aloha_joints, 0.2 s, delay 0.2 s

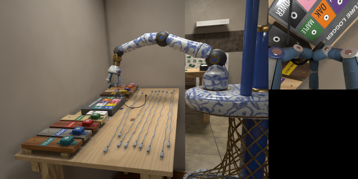R joints 16 61 13 47 5 61 -26, 739 -72 123, 25 21 -95, 94 19 29, 2, tips 0 -10 132, 6 3 130, -8 6 133. Torso joints 580. Base. Camera 244 1155 395, 25 -94 -23, -97 -24 -6
[0.287, 1.061, 0.219, 0.827, 0.081, 1.058, -0.458, 0.01, 0.000, -0.010, 0.132, 0.006, 0.003, 0.130, -0.008, 0.006, 0.133, 0.580, 0.000, 0.000, 0.000]

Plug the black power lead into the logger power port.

[0.140, 0.878, 0.110, 1.084, -0.130, 0.913, -0.516, 0.00, 0.000, -0.005, 0.129, 0.003, 0.001, 0.129, -0.001, 0.001, 0.128, 0.580, 0.000, 0.000, 0.000]
